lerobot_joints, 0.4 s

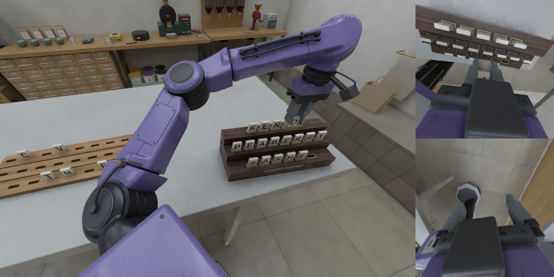R joints 167 52 29 63 7 -155 70, 431 -519 1386, 0 0 -100, -17 -99 0, 94. L joints 117 24 83 66 -22 -131 147, 572 138 1254, -1 1 -100, 83 -55 -1, 29. Torso joints 840. Base. Head 45 46. Camera 107 57 1558, 49 49 -72, 71 -71 0
{"right_j1.pos": 166.7, "right_j2.pos": 51.6, "right_j3.pos": 29.5, "right_j4.pos": 62.6, "right_j5.pos": 6.9, "right_j6.pos": -155.5, "right_j7.pos": 70.4, "right_grip.pos": 100, "left_j1.pos": 116.6, "left_j2.pos": 24.0, "left_j3.pos": 82.8, "left_j4.pos": 66.5, "left_j5.pos": -21.8, "left_j6.pos": -130.6, "left_j7.pos": 147.1, "left_grip.pos": 31, "t1.pos": 840.4, "forward.pos": 0.0, "left.pos": 0.0, "turn_left.pos": 0.0, "pan.pos": 45.1, "tilt.pos": 46.0}

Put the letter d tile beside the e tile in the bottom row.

{"right_j1.pos": 166.7, "right_j2.pos": 51.4, "right_j3.pos": 29.3, "right_j4.pos": 62.5, "right_j5.pos": 7.2, "right_j6.pos": -155.6, "right_j7.pos": 70.5, "right_grip.pos": 100, "left_j1.pos": 109.4, "left_j2.pos": 4.2, "left_j3.pos": 82.8, "left_j4.pos": 43.0, "left_j5.pos": -29.0, "left_j6.pos": -124.5, "left_j7.pos": 138.5, "left_grip.pos": 15, "t1.pos": 839.9, "forward.pos": 0.0, "left.pos": 0.0, "turn_left.pos": 0.0, "pan.pos": 45.0, "tilt.pos": 45.9}
